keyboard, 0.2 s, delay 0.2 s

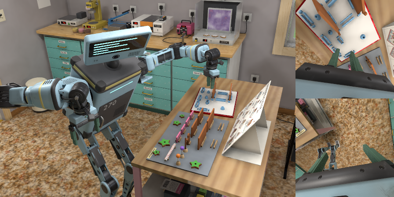R -297 751 1041, 0 100 0, -66 0 -75, 110. L 361 859 1679, 0 100 0, 36 0 -93, 32. Base. Camera 1012, -2 49 87, 100 4 0

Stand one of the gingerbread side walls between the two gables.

L> a14 f3 s30 e14
